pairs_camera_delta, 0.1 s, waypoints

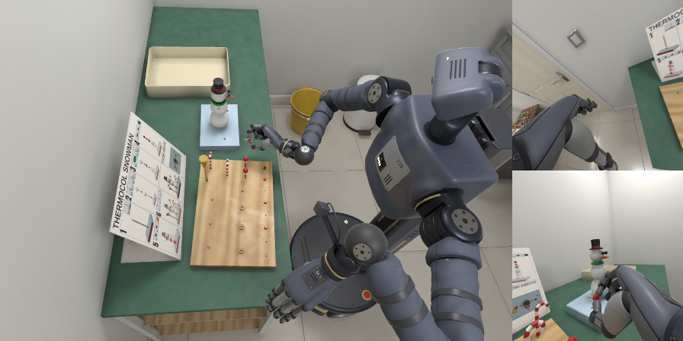R -31 -118 1231, -89 19 41, -21 -98 -1, 1, tips 17 34 107, 19 56 108, 7 44 68, -10 42 60, -21 40 54. L 83 263 721, -7 54 84, 87 -37 31, 96, tips 15 12 123, 21 -106 124, 4 -106 125, -13 -107 122, -28 -104 102. Base. Camera 1090, 7 -54 -84

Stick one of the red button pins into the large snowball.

R: position x=-4 y=-14 z=+18 rotation rx=-3.9 ry=+0.5 rz=+3.9 grip=-1 thumb thumb_x=+0 thumb_y=+1 thumb_z=-1 index index_x=+0 index_y=-3 index_z=-2 middle middle_x=+0 middle_y=+0 middle_z=-1 ring ring_x=+0 ring_y=+0 ring_z=+0 little little_x=+0 little_y=+0 little_z=+0 | L: position x=+0 y=+0 z=+0 | base forward=+0 left=+0 turn_left=+0.0
